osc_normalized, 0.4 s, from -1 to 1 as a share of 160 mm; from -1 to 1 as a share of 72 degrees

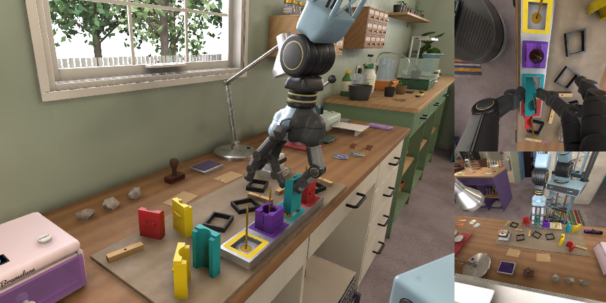R 585 41 117, 4 2 -100, 89 45 5, 16, tips 0 -20 175, 30 95 176, 0 20 177, -30 108 170. Camera 32 463 415, 86 -40 -32, -42 -91 1

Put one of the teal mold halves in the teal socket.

[0.014, -0.004, -0.018, 0.008, -0.005, 0.007, 0.98, 0.000, 0.000, 0.000, 0.000, 0.000, 0.000, 0.000, 0.000, 0.000, 0.000, 0.000, 0.000]
